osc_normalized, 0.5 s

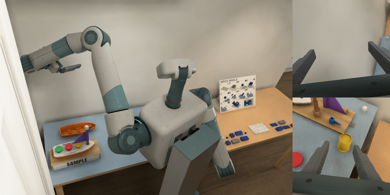R 287 -471 85, 75 1 -67, 1 -100 0, 58. L 668 160 640, 31 -91 -28, -90 -18 -41, 128. Camera -400 642 1317, 54 -56 -63, -65 -75 11

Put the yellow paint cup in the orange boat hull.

[0.098, -0.040, -0.059, 0.004, 0.004, 0.037, 0.09, -0.001, -0.004, 0.001, 0.000, 0.000, 0.000, -1.00]
